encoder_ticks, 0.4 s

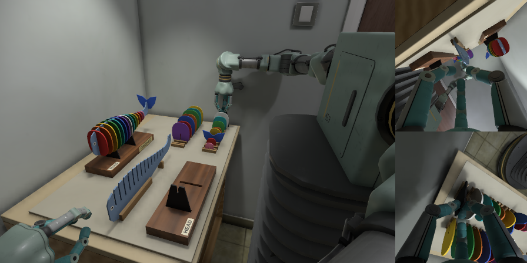R joints 55 77 -56 83 117 -108 -51, 420 -582 99, 0 0 -100, 1 100 0, 0, tips 0 -9 146, 5 4 145, -5 4 146. L joints 62 46 -72 58 -61 90 -34, 562 216 119, 0 -93 -36, 100 0 0, 23, tips 0 20 147, 17 -10 147, -16 -9 147. Torso joints 327. Base. Camera 252 441 472, 25 -86 -43, -96 -29 1
2678,2925,1413,2988,3382,815,1463,0,0,-9,146,5,4,145,-5,4,146,2755,2570,1233,2710,1355,3077,1656,23,0,20,147,17,-10,147,-16,-9,147,327,0,0,2048

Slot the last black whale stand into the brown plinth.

2800,2933,1417,3010,3500,625,1583,36,0,20,126,-25,-15,116,26,-15,116,2755,2570,1233,2710,1356,3077,1655,23,0,20,147,17,-10,147,-17,-10,147,327,0,0,2048
